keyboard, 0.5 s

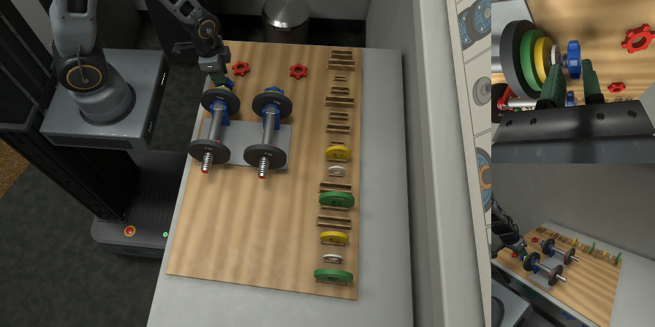R -140 869 736, 14 99 -5, 6 4 100, 25. Base. Camera 1006, -7 89 46, 100 7 0

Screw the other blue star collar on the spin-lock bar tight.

> a3 r25 w15 k13 q29 j15 z38
